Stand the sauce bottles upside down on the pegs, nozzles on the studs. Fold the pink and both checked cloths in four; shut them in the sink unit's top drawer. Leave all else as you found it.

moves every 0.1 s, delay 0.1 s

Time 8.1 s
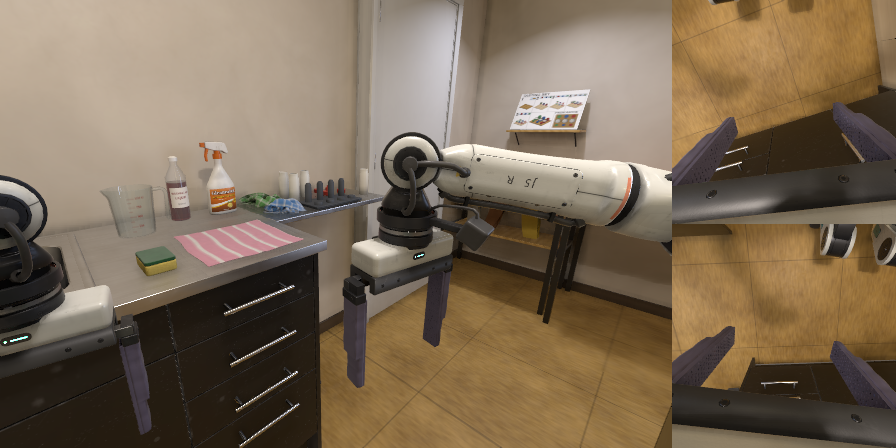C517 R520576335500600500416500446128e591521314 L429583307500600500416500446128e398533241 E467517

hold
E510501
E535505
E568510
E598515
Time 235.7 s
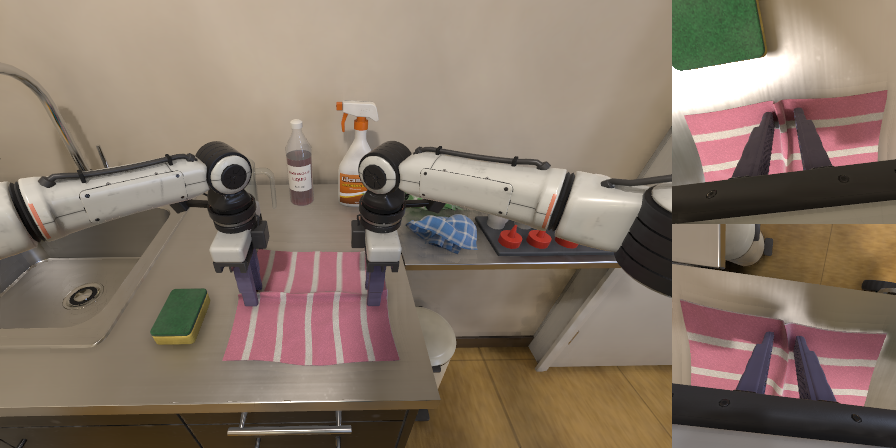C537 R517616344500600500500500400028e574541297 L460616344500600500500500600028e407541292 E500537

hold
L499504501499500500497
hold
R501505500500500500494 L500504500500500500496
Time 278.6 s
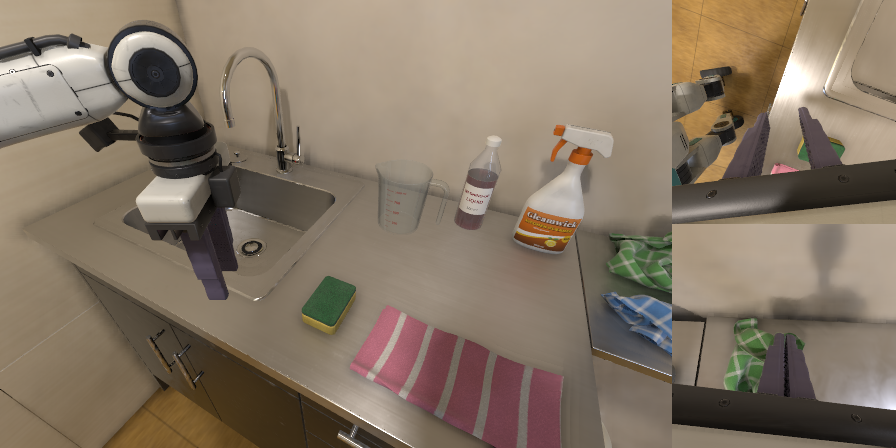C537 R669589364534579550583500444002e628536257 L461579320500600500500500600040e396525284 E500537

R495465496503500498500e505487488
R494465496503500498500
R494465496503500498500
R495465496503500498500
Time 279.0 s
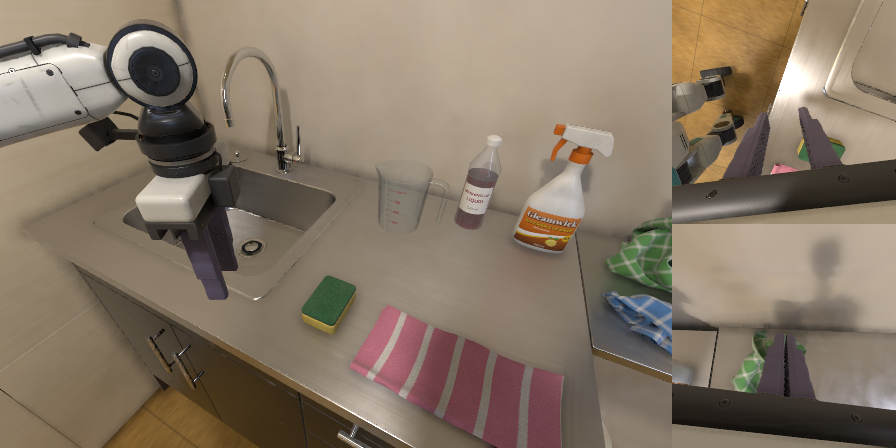C537 R666575363537576554583500444002e630531252 L461579320500600500500500600040e396525284 E500537

R495465496503500498500
R494465495503500498500
R493465495503500498500
R492466495503500498500
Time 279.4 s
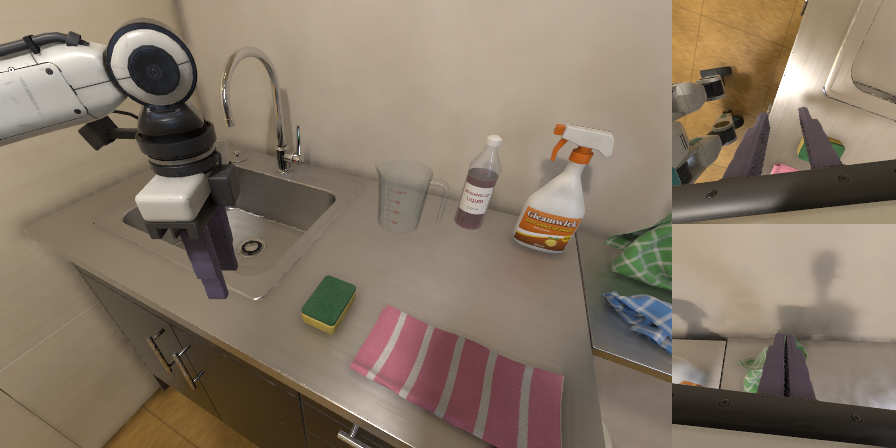C537 R664559360539572558583500444002e631528249 L461579320500600500500500600040e396525284 E500537

R491466494503500498500
R490467494502499498500
R490467494502498498500
R489467493503498498500
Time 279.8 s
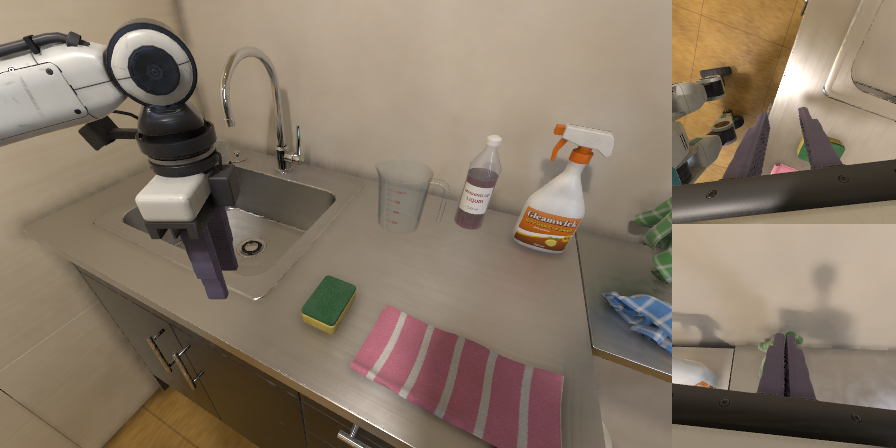C537 R659542357540568561584500445002e631526247 L461579320500600500500500600040e396525284 E500537

R489467493503499498500e500492496
R488469493503499498500e500491496
R486471493502498498500
R484475492502498499500
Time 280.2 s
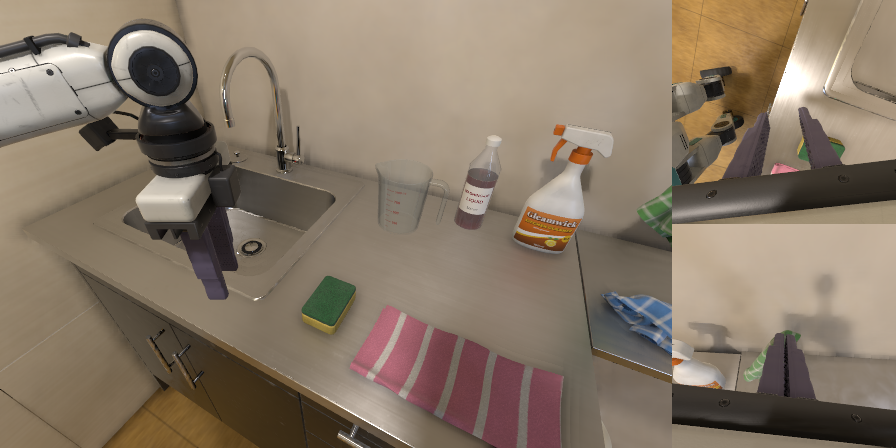C537 R654530355541564565585500447002e632523245 L461579320500600500500500600040e396525284 E500537

R482480492502498499500
R479486491501498499500
R476491491500497500500
R473496491500496500500
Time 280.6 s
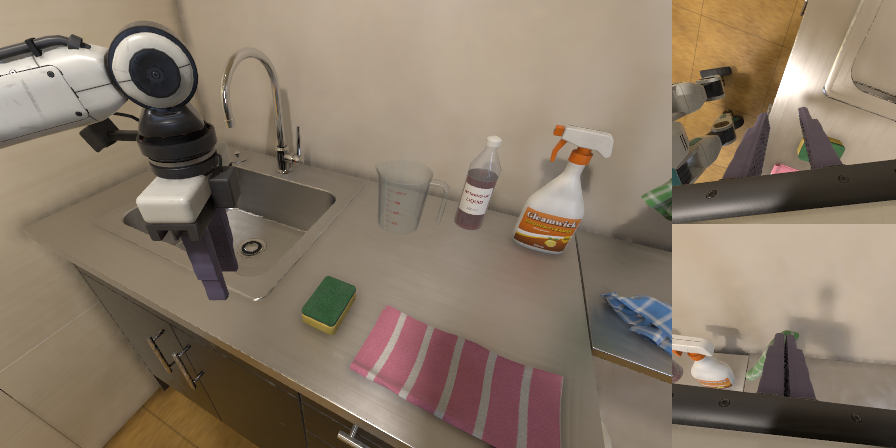C537 R646522351540562568586499450002e632522244 L461579320500600500500500600040e396525284 E500537

R471500491499496500500
R470501490499496501500
R470501490499496501500
R471501490499496501500
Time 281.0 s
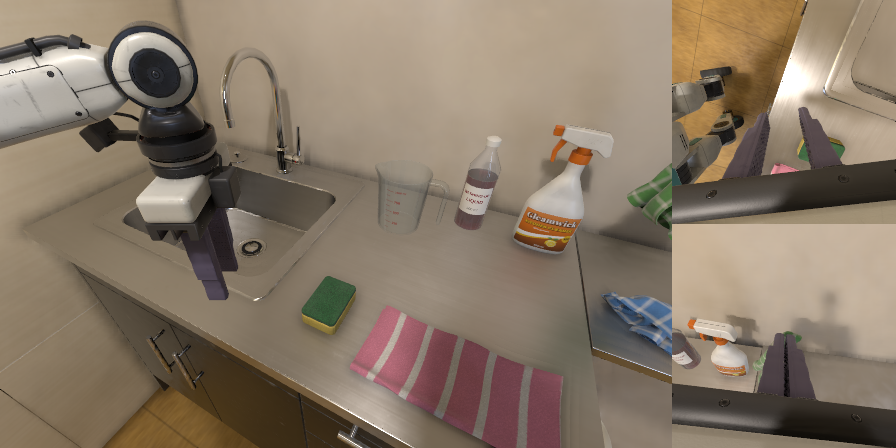C537 R633522346536562570589500455002e632523242 L461579320500600500500500600040e396525284 E500537

R470501490499496500500
R470502490499496500500e500497498
R470501490499496501500e499495499
R470501490499496501500e499496500
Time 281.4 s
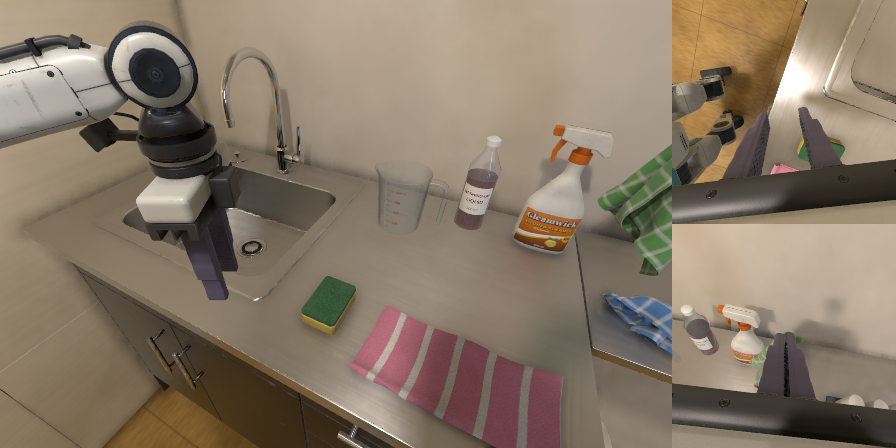C537 R618522341531563571592499461002e632522242 L461579320500600500500500600040e396525284 E500537

R470501490499496500500
R471501490499497500500
R471501491500497501500
R472501491499496501500
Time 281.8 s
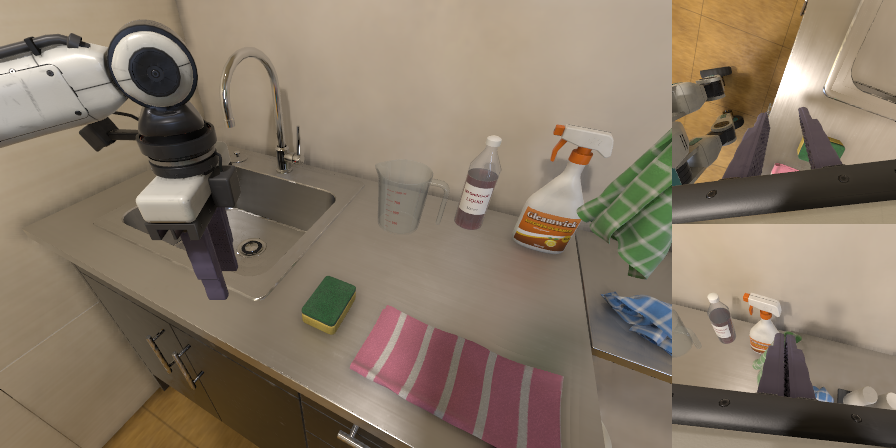C537 R607522337528563572594499465002e631520243 L461579320500600500500500600040e396525284 E500537

R475501491499496500500
R479500493500497500500
R483500495500498501500
R489500496
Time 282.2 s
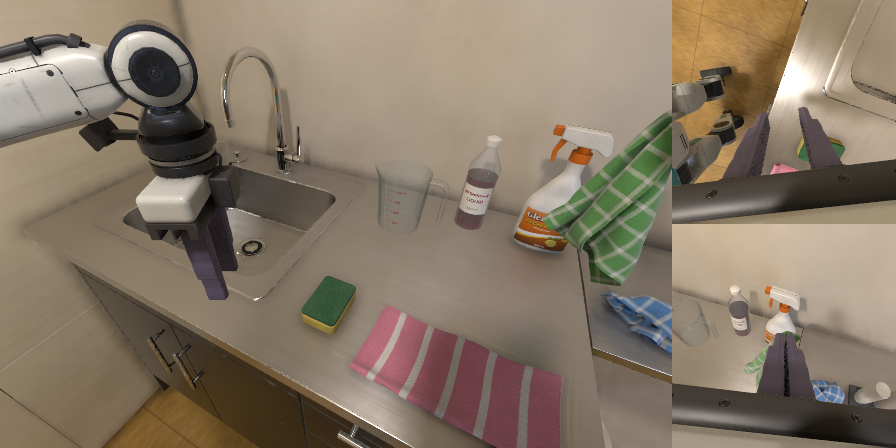C537 R595523334524564573595500469002e630518245 L461579320500600500500500600040e396525284 E500537

R493501498499499500500
hold
R499500500
hold
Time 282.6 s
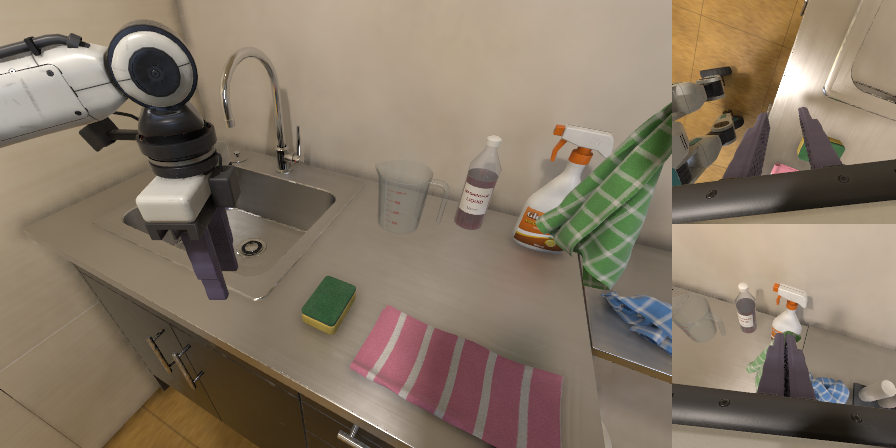C537 R594523333523564573595500470002e630518246 L461579320500600500500500600040e396525284 E500537

hold
hold
hold
hold
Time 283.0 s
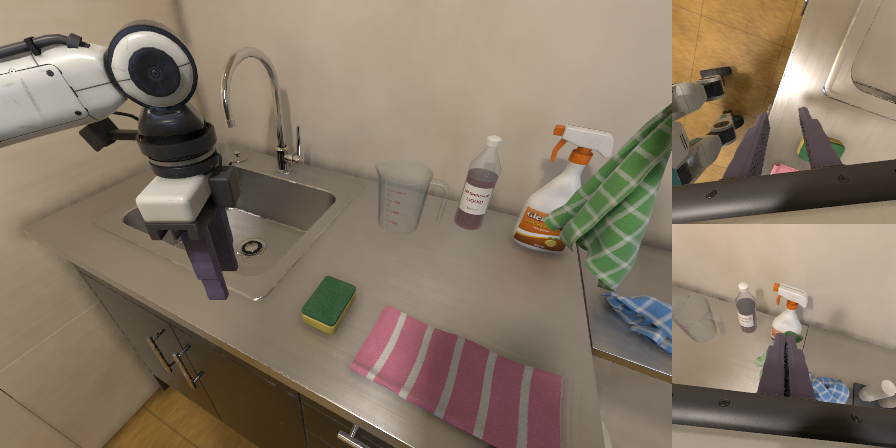C537 R593523333523564573595500470002e630518246 L461579320500600500500500600040e396525284 E500537

hold
hold
hold
hold
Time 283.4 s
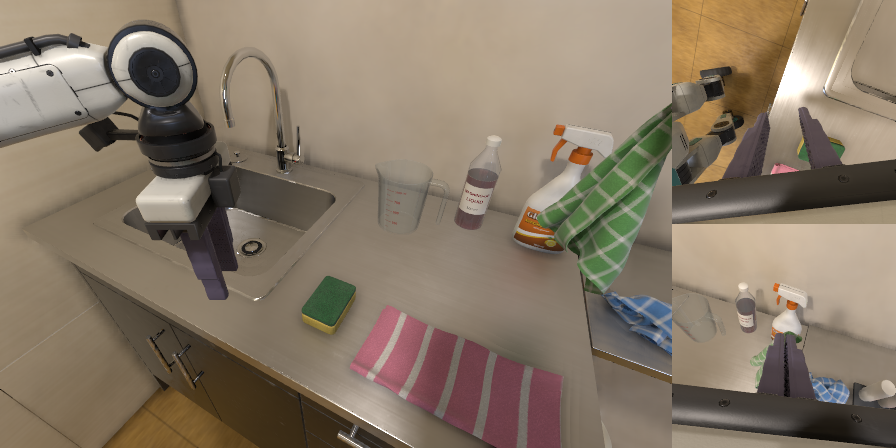C537 R593523333523564573595500470002e630518246 L461579320500600500500500600040e396525284 E500537

hold
hold
hold
hold
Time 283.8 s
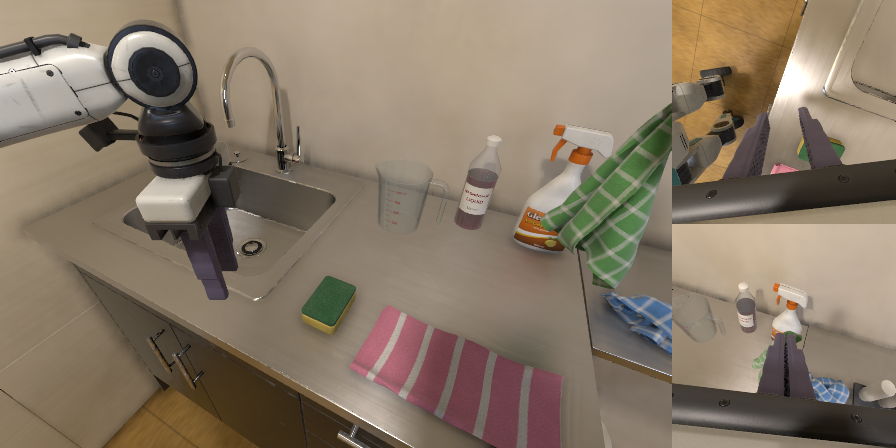C537 R593523333523564573595500470002e630518246 L461579320500600500500500600040e396525284 E500537

hold
hold
hold
hold
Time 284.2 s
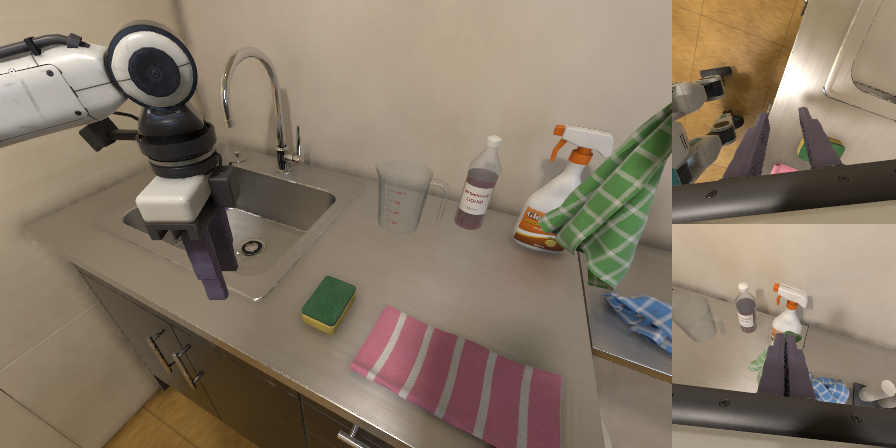C537 R593523333523564573595500470002e630518246 L461579320500600500500500600040e396525284 E500537

hold
hold
hold
hold
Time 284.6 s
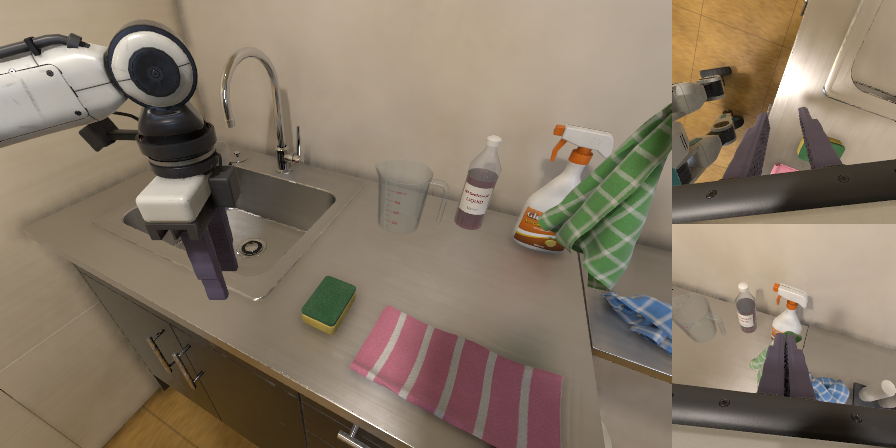C537 R593523333523564573595500470002e630518246 L461579320500600500500500600040e396525284 E500537

R499500501 B500500499
L501500500 B499500498
R499500502500499500500 L502500501 B499500496
R498500503 L503500501500501500500 B499500494
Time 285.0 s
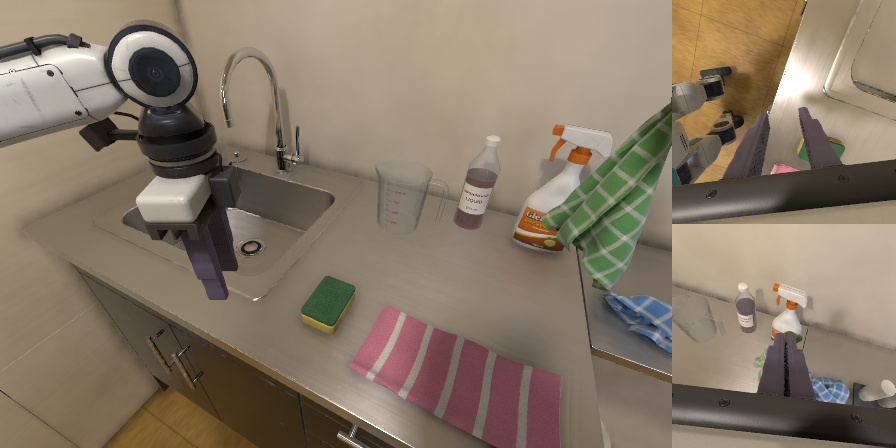C537 R593523333523565573596500470002e630518246 L461579320500600500500500600040e397525284 E500537

R497500505 L503500501 B498500493
R495500506500499500500 L503500501 B498500492
R493500506501498500500 L503500500500501500500 B497500490
R492500508501498500500 L503500501 B497500488
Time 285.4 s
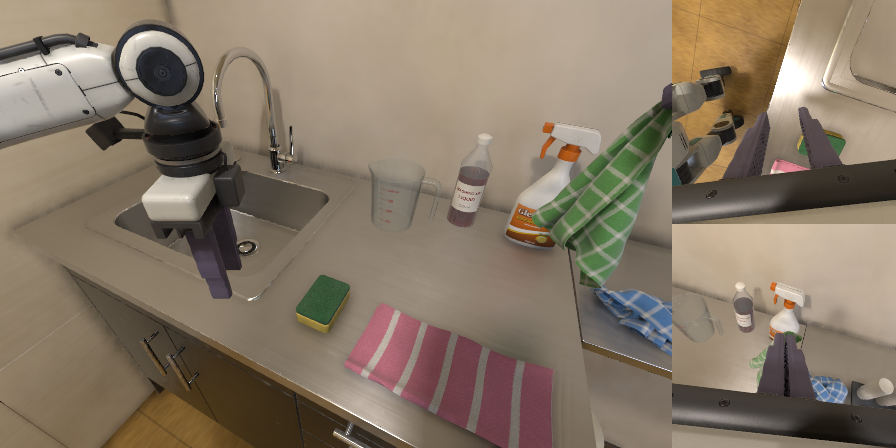C537 R591523336522564573596500472002e629517247 L463579320500600500501500600040e398525285 E500537

R492500510500498500500 L503500501 B497500486
R490500511500498500500 L503500501500501500500 B496500485
R488500512500497500500e495493507 L503500501 B496500483
R487499513500497500500 L502500500 B495500482
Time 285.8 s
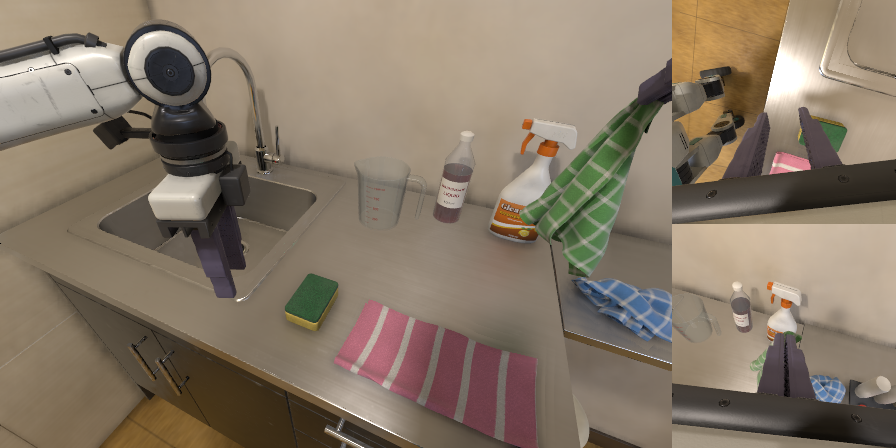C537 R587523340519564574597500475002e627515250 L464579321500600500502500600040e400525286 E500537

R485499514500496500500 L502500500 B495500481
R483501515500496500500 L502500501 B495500481
R482500516501496500500 L502500501500501500500 B495500480
R481500516501496500500 B495500478
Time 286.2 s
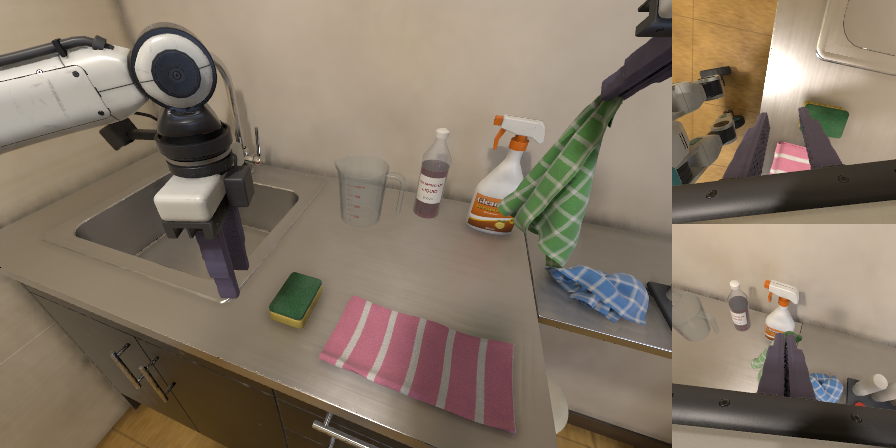C537 R580523347515565575598500480002e624513255 L465580321500600500503500600040e400525286 E500537

R480500516500496500500 L502500500 B494500477
R479500516500496500500 B494500477
R478499517501495500500 B494500477
R477499517501495500500 L500500500 B494501477
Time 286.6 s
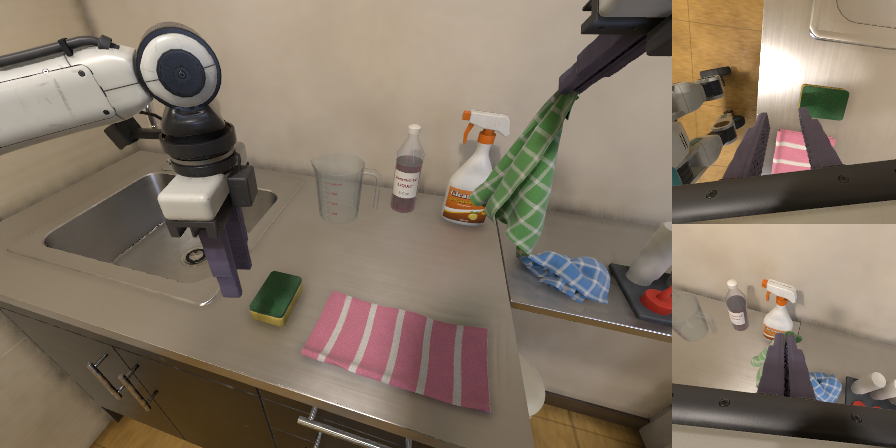C537 R571523354511564576599499486002e619511262 L465580321500600500503500600040e401525287 E500537

R476500517500495500500e486493513 B494501476
R475500516500495500500 L501500500 B494500476
R476499515501495501500 B494500476
R477500515501495501500 B494500477
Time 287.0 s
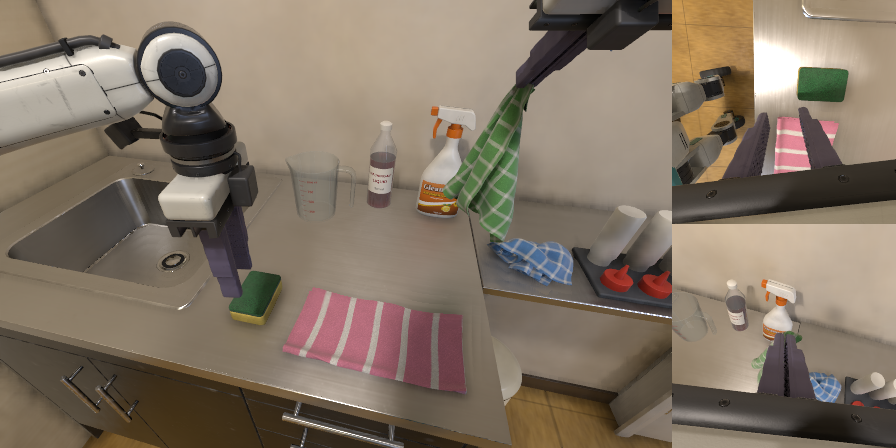C537 R561523361505565576600499494002e613509268 L466580321500600500503500600040e401525287 E500537

R475500515500495500500 B494500477
R473500515500495500500 B494500477
R474499514501496500500 B495500477
R476500513501496500500 L499500500 B495500478
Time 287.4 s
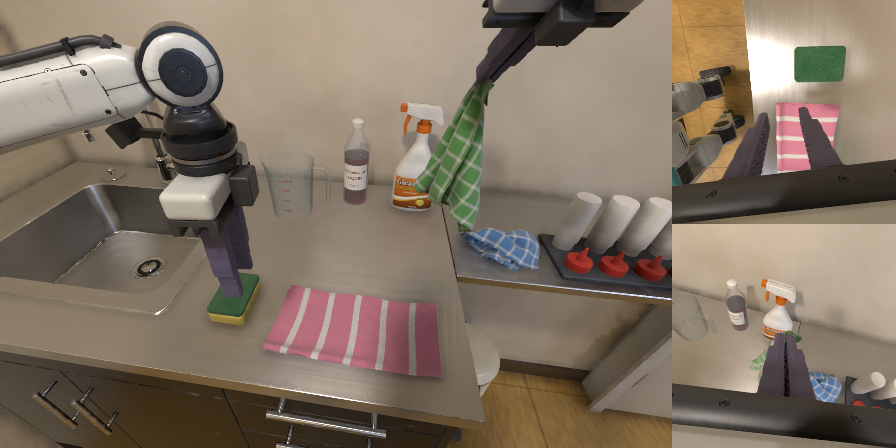C537 R548523369499564577600500501002e605508275 L466580321500600500503500600040e401525286 E500537

R475501512500495500500 B495500480
R475500511500495500500 L498500500 B495500481
R476499510500496500500e484495508 L498500499 B495500481
R477500510500496500500 L498500499 B495500482
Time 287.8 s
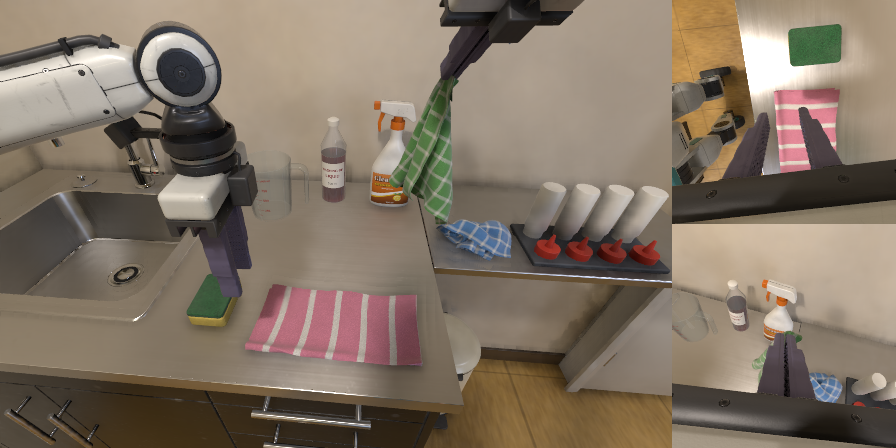C537 R539523373495565576600500508002e598507279 L465580321500600500503500600040e401525286 E500537

R479499508501496500500 B496500484
R480500507501496500500 L498500500500499500500 B496500485
R481500507500497500500 L497500500 B497500486
R482500506500497500500 L497500499 B497500488
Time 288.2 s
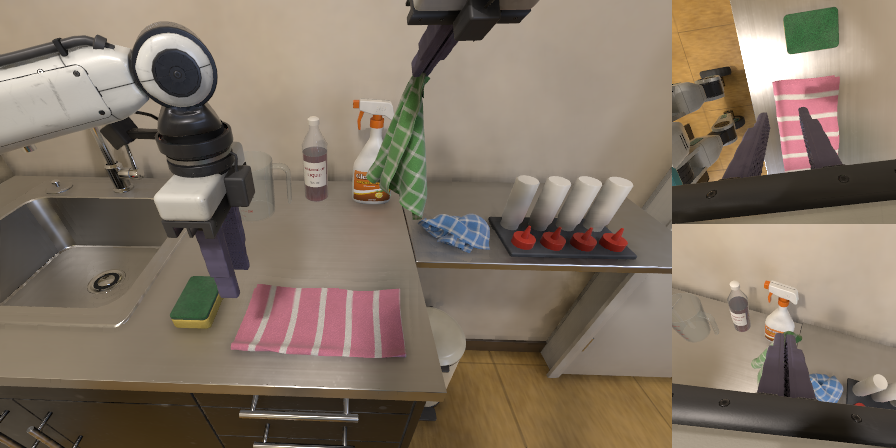C537 R529523377490564576599499513002e591506283 L464580321500600500502500600040e400525286 E500537

R484500505501497500500 L497500499 B497500490
R485500505501498500500 L497500499500499500500 B498500491
R487499504500498500500 L498500499 B498500492
R489500503500498500500 L497500499 B499500494
